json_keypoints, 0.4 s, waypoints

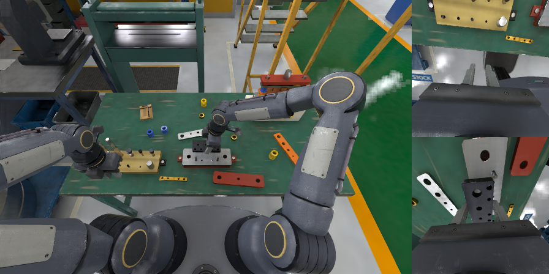R 442 -7 100, 0 25 -97, -100 1 0, 56. L 263 315 203, 0 0 -100, 1 -100 0, 24. Base. Head 0 56. Camera 42 -1 764, 56 0 -83, 0 -100 0
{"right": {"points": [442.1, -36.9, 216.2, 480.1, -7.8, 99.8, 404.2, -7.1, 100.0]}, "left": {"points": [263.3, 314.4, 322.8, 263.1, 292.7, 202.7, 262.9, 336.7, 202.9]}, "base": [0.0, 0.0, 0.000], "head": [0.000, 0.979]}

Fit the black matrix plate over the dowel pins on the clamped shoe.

{"right": {"points": [442.3, -36.6, 218.2, 475.5, -7.2, 101.9, 409.7, -6.5, 101.9]}, "left": {"points": [263.5, 314.9, 322.6, 263.5, 293.2, 202.6, 263.2, 337.2, 202.7]}, "base": [-28.9, -6.5, 0.000]}
